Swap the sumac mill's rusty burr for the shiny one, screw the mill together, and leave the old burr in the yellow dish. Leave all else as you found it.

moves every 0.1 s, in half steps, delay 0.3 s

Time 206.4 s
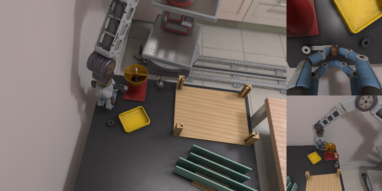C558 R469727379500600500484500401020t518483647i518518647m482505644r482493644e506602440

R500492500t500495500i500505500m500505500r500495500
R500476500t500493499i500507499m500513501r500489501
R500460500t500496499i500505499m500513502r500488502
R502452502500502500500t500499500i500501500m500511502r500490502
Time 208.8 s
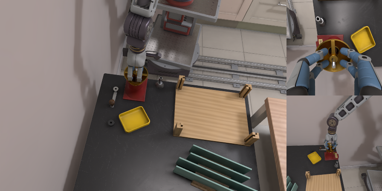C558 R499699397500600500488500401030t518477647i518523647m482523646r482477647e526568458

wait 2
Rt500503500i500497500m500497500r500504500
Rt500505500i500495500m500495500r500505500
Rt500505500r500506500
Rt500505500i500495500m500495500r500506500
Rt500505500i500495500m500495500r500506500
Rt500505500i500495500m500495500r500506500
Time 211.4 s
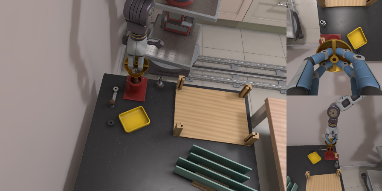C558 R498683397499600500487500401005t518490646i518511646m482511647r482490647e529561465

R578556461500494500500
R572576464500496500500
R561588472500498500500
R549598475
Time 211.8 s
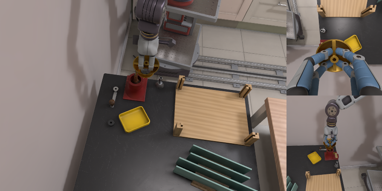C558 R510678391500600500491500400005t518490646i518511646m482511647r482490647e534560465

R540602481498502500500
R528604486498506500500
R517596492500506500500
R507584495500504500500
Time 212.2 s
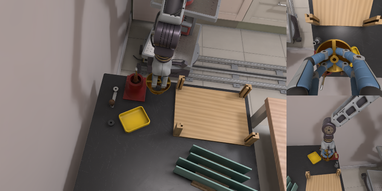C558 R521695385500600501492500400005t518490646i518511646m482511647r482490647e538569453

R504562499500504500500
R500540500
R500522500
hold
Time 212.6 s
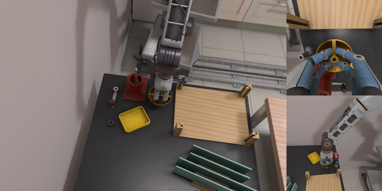C558 R525718383500600501489501401005t518490646i518511646m482511647r482490647e538580442

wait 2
Rt500508496i500488495m500487494r500513494
Rt500503499i500496498m500496498r500505498
Rt500499500i500501500m500501500r500499500
hold
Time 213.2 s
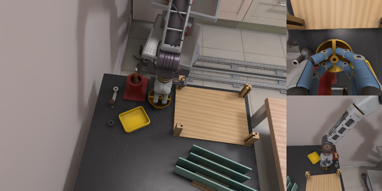C558 R526722383500600500488500401005t518490646i518511646m482511646r482490647e538584439

Rt500499500r500499500
Rt500499500i500501500m500501500r500499500
Rt500497500i500503500m500503500r500497500
R500502500t500493500i500507500m500507500r500492500
Rt500492500i500508500m500508500r500491500
Ri500506500m500506500
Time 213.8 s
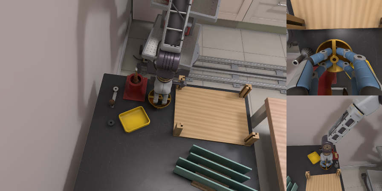C558 R526722383500600500488500401010t518487647i518513647m482513647r482488647e538584439

hold
Rr500499499
R500496500
R500482500
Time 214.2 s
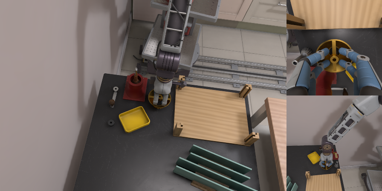C558 R526723383500600500488500401025t518480647i518520647m482520647r482479647e538584439

R500466500496504499500
R496446503486526500500
R491432505476552501500
R483422510469570498500
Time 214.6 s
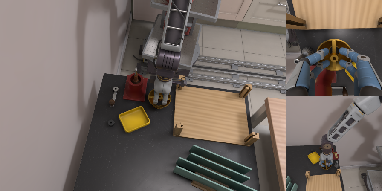C558 R526721383500600500488500401026t518479647i518521647m482521647r482479646e538583440

R476422515465578495500
R466424519462582491500
R460430519462580487500
R460440519464572485500
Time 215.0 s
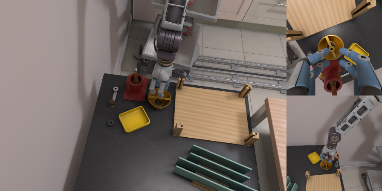C558 R523705384497598482449482416026t518479647i518521647m482521647r482479646e539571451

R460452519468564484500
R458458520468560484500
R451460523463562481500
R445464525461566477500
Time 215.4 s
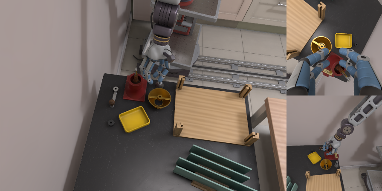C558 R515690388489590459411472463026t518479647i518521647m482521647r482479646e538558466

R443482526458566471500
R447504523458560473500
R466536517471540482500
R485560506487520492500
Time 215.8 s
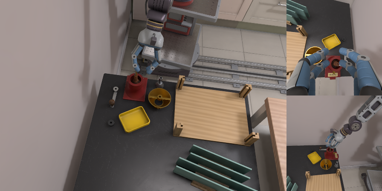C558 R504682392478579443402484515026t518479647i518521647m482521647r482479646e537553476

R494572501
R498566500
R500550500
R502532500
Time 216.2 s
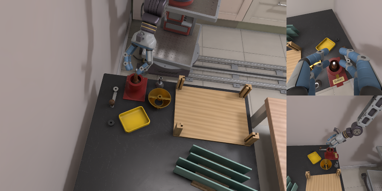C558 R498691395472571436409500541026t518479647i518521647m482521647r482479646e531557470

R502516500
R500504500
hold
hold
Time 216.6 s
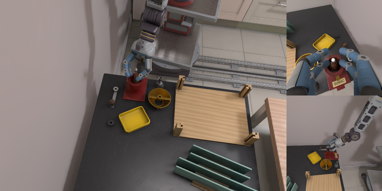C558 R498700395471571436409500541026t518479647i518521647m482521647r482479646e527565461

hold
Rm500489500r500510501
Rm500481493r500519493
Rm500481493r500519493
Rm500482492r500519492
Rm500482491r500518491
hold
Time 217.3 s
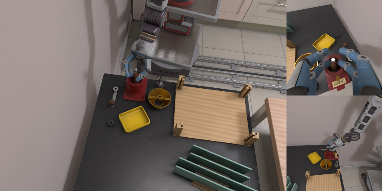C558 R498700395471571436409500540026t518479647i518521647m482513646r482485647e527565461

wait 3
R500482502
R500462502
R500438502
R500426500
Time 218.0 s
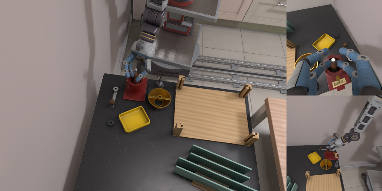C558 R498700395471571435409500540026t518479647i518521647m482512645r482486645e527565461

R500416502
R500414500
R501416490500498500500
R502430471
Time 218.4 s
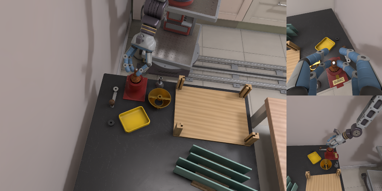C558 R498689395471571435409500541026t518479647i518521647m482512645r482486645e531558470

R502474437500496500500
R502518407500492500500
R503554399500492500500
R504566407498494500500
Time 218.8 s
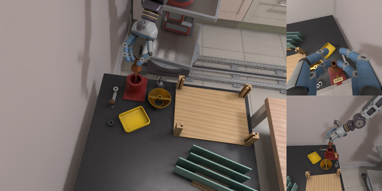C558 R497672392472571435408500540026t518479647i518521647m482512645r482486645e537550483

R503582415498494500500
R502590425500494500500
R500598437
R502602453
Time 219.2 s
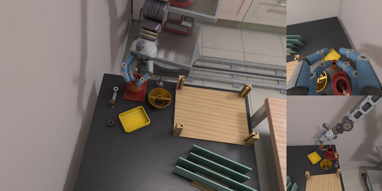C558 R498681372475571434406500535026t518479647i518521647m482512645r482486645e533560466

R503596473498498500500
R501582490
R498556498
R500536500
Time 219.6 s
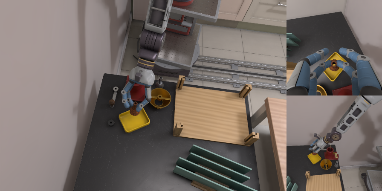C558 R498702358477571434406500533026t518479647i518521647m482512645r482486645e529576448

R500516502
hold
hold
hold
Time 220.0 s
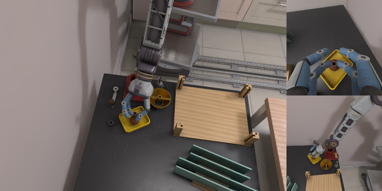C558 R498715357477570433405500532026t518479647i518521647m482512645r482486645e527587440

hold
R500502500
R500508500
R500510500
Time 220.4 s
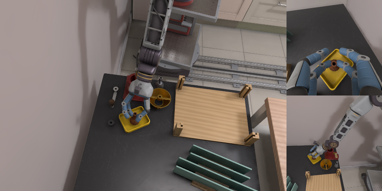C558 R498716357477570433405500532026t518479647i518521647m482512645r482486645e527587440

R500510502
R500498500
hold
hold
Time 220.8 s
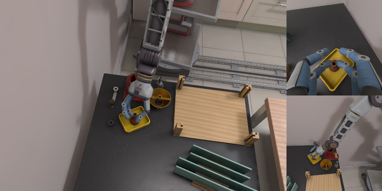C558 R498717357477570433405500532026t518479647i518521647m482512645r482486645e526588439

hold
hold
hold
R502500502m500487494r500514494
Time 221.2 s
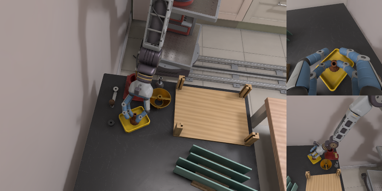C558 R498717357477571433405500532026t518479647i518521647m482512645r482486645e526588439

Rm500495498r500505498
Rm500500501r500499500
R500500500t500499500i500501500m500501500
Rt500498500i500502500r500499500
Rt500498500
Rt500496500i500504500m500502500r500497500
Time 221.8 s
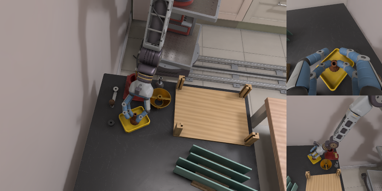C558 R498717357477570433405500532026t518479647i518521647m482513645r482485645e527588439

Rt500498500i500502500m500503500
Ri500501500
Rm500505501r500496501
R500498500m500507501r500496501
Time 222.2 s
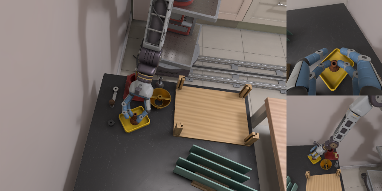C558 R498717357477571433405500532032t518476647i518524647m482514645r482483645e527588439

R500484500t500501500r500495501
R500468502m500505501
R505446507
R513430519502500500500
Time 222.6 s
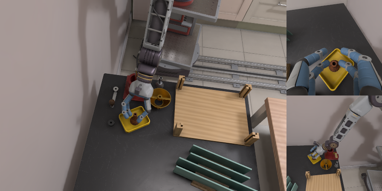C558 R498717357477571433405500532033t518475647i518524647m482520646r482479646e527588439

R526424541502498500500
R539436565504496497500
R549454582504496497500
R554474590502496500500
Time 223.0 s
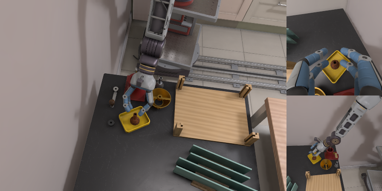C558 R499706359477571433405500532032t518476647i518524647m482523647r482477646e529579445

R557492593502494500500
R555502594504494499500
R554514592504494499500
R554524588502492500500
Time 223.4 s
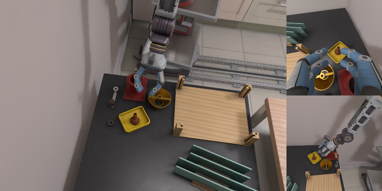C558 R511695378480572434404500529032t518476647i518524647m482524647r482477646e535566457

R546536577502494500500
R536540560502494500500
R521538536
R508530517
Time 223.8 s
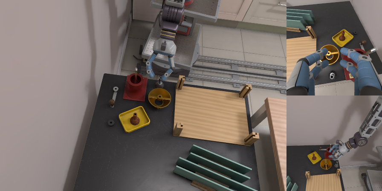C558 R523699397484573434403500524032t518476647i518524647m482524647r482477646e539561462

R505518505502500498500
R502506502
hold
hold
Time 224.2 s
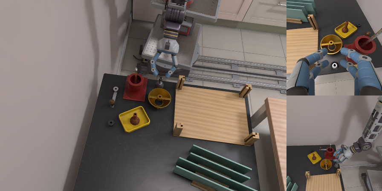C558 R528706404485574434402500522032t518476647i518524647m482524647r482477646e540565456

hold
hold
hold
R498500500
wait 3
R498514502
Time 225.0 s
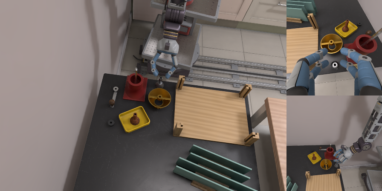C558 R528707404486574435402500522032t518476647i518524647m482524647r482477646e540566456

R499528504
R499540504
R498544502
R498538500
R500526500
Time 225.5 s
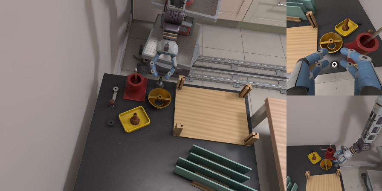C558 R527710404486574435402500522032t518476647i518524647m482524647r482477646e539568453

R500514500
hold
hold
hold
